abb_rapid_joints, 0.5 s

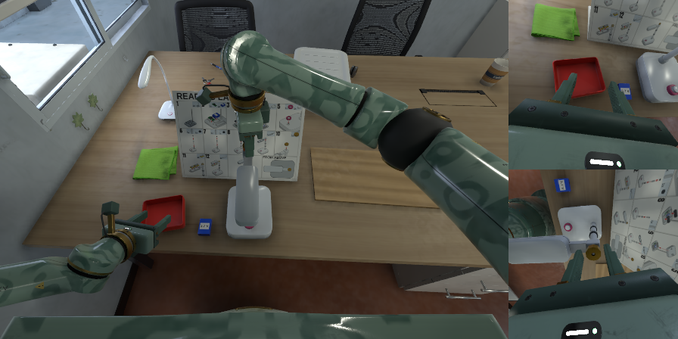R joints 75 4 -70 76 112 -127 -167, 484 13 280, 0 1 -100, 99 15 0, 38. L joints 26 68 -80 123 -10 -55 -72, 371 270 111, 75 -15 -64, -19 -98 1, 59. Torso joints 401. Base. Head 0 54. Camera 119 0 679, 59 0 -81, 0 -100 0
T_ROB_R: MoveAbsJ [75.3,4.3,-70.5,76.5,112.4,-127.3,-166.8], vmax, fine, tool0;
T_ROB_R: g_MoveTo 38.0;
T_ROB_L: MoveAbsJ [25.6,67.9,-79.5,123.2,-9.8,-55.0,-72.2], vmax, fine, tool0;
T_ROB_L: g_MoveTo 58.8;
Set_torso [401.5];
Set_base [0.0,0.0,0.0];
Set_head [-0.2,53.8];

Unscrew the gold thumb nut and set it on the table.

T_ROB_R: MoveAbsJ [79.1,5.3,-76.2,76.5,113.7,-121.0,-130.4], vmax, fine, tool0;
Set_base [0.1,0.0,0.0];
Set_head [-0.1,53.8];
